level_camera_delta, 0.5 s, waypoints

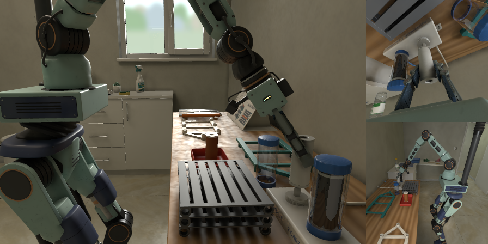R 264 196 528, 55 82 -15, 26 0 97, 41. Base. Camera 354, 0 23 97, 100 1 0

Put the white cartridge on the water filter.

R499506502500500500490 B500500500
